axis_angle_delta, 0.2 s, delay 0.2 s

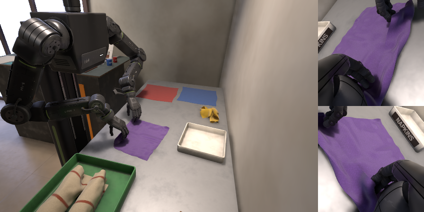R 247 -82 832, -15 0 -99, 93 35 -14, 44, tips 13 11 105, 18 68 105, 3 68 106, -11 68 102, -23 70 91. L 246 90 833, -15 0 -99, -80 59 12, 44, tips 13 -11 104, 17 -68 105, 3 -68 105, -11 -68 102, -23 -69 91. Base. Camera 613 -721 1383, -21 85 -48, 97 26 3

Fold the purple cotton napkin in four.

right position: -3.2 -1.4 0.1; rotation: -0.08 0.94 -0.33 12.5; thumb: 0.0 0.0 0.0; index: 0.0 0.0 0.0; middle: 0.0 0.0 0.0; ring: 0.0 -0.1 0.0; little: 0.0 0.0 0.0
left position: -3.2 0.8 0.1; rotation: 0.15 0.82 0.55 14.5; thumb: 0.0 0.0 0.0; index: 0.0 0.0 0.0; middle: 0.1 0.1 0.0; ring: 0.0 0.0 0.0; little: -0.1 0.1 0.0
